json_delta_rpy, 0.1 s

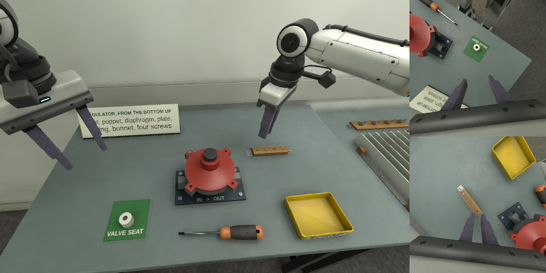R 541 -184 110, 0 0 -100, -76 65 0, 19. L 403 266 178, 0 0 -100, -70 71 0, 64. Base. Head 0 46. Camera 150 0 491, 70 0 -72, 0 -100 0

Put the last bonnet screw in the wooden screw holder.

{"right": {"position": {"x": -7.2, "y": 23.3, "z": 8.9}}}
